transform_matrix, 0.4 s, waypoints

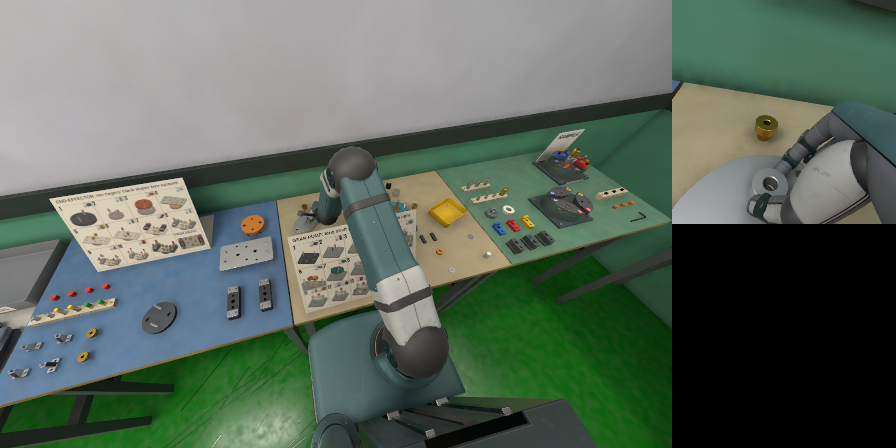R 656 146 27, 15 42 -90, 94 -34 0, 14, tips 22 26 124, 16 66 125, 6 45 63. Base. Camera 13 158 818, 59 -12 -80, -20 -98 0
matrix: 0.303 0.941 0.152 0.656 0.844 -0.339 0.417 0.146 0.444 0.002 -0.896 0.027; gripper: 0.014; thumb: 0.022 0.026 0.124; index: 0.016 0.066 0.125; middle: 0.006 0.045 0.063
base: 0.000 0.000 0.000

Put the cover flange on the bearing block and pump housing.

matrix: 0.363 0.900 0.240 0.654 0.752 -0.435 0.495 0.145 0.550 0.000 -0.835 0.027; gripper: 0.000; thumb: 0.022 0.057 0.112; index: 0.020 0.036 0.112
